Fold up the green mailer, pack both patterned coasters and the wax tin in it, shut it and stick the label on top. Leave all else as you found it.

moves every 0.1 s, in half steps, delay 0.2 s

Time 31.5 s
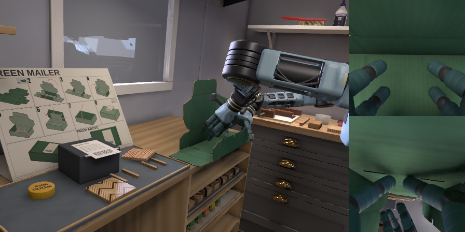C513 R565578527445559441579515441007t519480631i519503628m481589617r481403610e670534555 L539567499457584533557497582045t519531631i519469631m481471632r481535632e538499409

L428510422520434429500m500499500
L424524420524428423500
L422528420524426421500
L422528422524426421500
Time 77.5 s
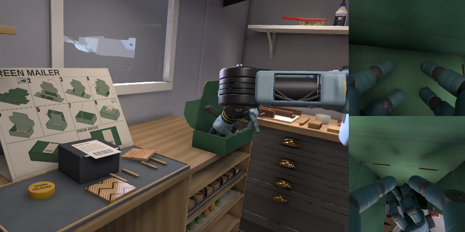C513 R575571537444559442577513438013t519481631i519509632m481590616r481408615e681527556 L545579510481579558555460573030t518523631i519477631m481490626r481523631e537516406

Lm500473507
L498500498m500471507
Lm500468507
Rm500501499 Lm500466506
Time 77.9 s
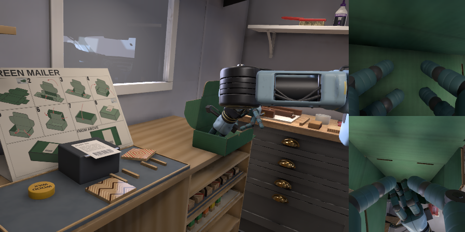C513 R576569539444559442578513438012t519481631i519508631m481593615r481408615e682527556 L545579510481579558555459573030t518523631i519477631m481489627r481523631e537516406

Lm500467505
Lm500467504
Lm500467503
L496518496m500467502
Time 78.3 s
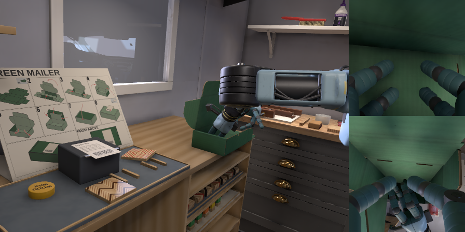C513 R576569539444559442578513438011t519481631i519508631m481593615r481408615e682527556 L545577510481579558555459573030t518523631i519477631m481482630r481523631e536516406

R500496498 L496528492m500466502
L493536490m500465502
R500496500 Lm500463502
Lm500460502
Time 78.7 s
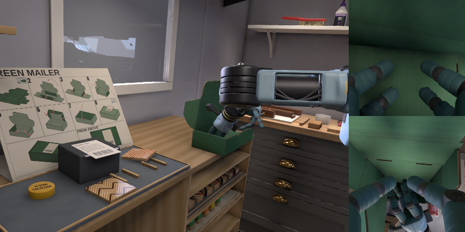C513 R577568539444559442578513438011t519481631i519508631m481593614r481408615e681527556 L545577510481579559555459573030t518523631i519477631m481483630r481523631e536516406

L500530496m500457503
Lm500456503
Lm500454503
Lm500453502
Lm500452502
Lm500451501
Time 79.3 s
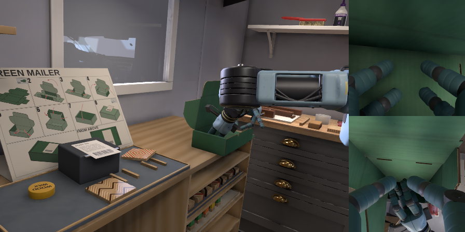C513 R577568539444559442578513438011t519481631i519508631m481593614r481408615e682527556 L545578510481579558555459573030t518523631i519477631m481486628r481523631e536516406

R500498500 Lm500451501
Lm500450500
Lm500450500
Lm500449500
hold
R496500500502500498500t500491500i500509500m500485510r500515510 Lm500449500
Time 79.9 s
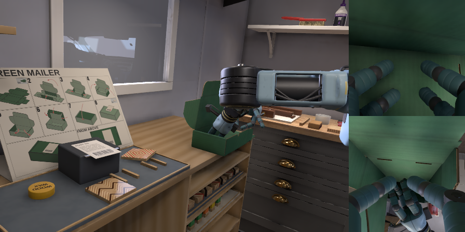C513 R577568539444559442578513438011t519481631i519508631m481593614r481408615e682527556 L545578510481579559555459573030t518523631i519477631m481484627r481523631e536516406

R486508537507500488500t500488500i500523500m500461517r500538516
R472520584515498473500 L499530490
R462528616520496463500 L499530490498498500500m500449500
R456532619522496459500m500483502r500517502
R455532566518498467500m500487501r500513501
